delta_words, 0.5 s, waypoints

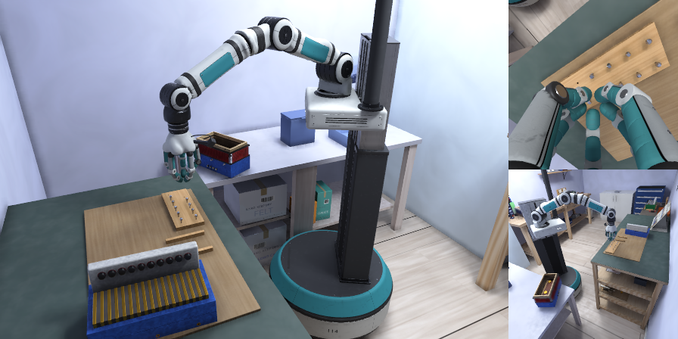R -225 543 1061, 0 100 0, -90 0 -44, 17, tips 0 -17 147, 15 -5 147, 10 13 146, -10 13 147, -16 -5 147. Base. Camera 1510, 0 44 90, 100 1 0

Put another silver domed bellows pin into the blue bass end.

R right 2 down 60 away 1 open 1i500500500m500500500r501501500l499499500 B500500500
